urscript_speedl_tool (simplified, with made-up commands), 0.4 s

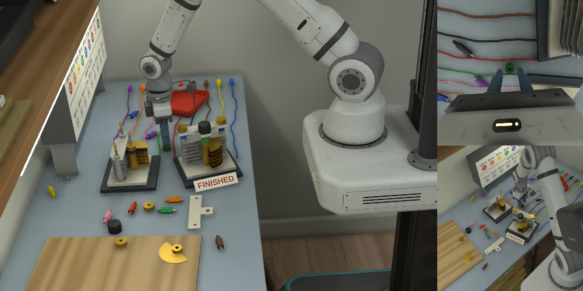R -206 881 1510, 0 100 0, 17 0 -99, 33. Base. Camera 924, -3 52 85, 100 6 0

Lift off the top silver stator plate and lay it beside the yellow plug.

speedl(in_tool([-0.042, 0.050, -0.197, 0.01, 0.00, 0.07]), a=5)
rq_move(185)
set_base([0.000, 0.000, 0.000])
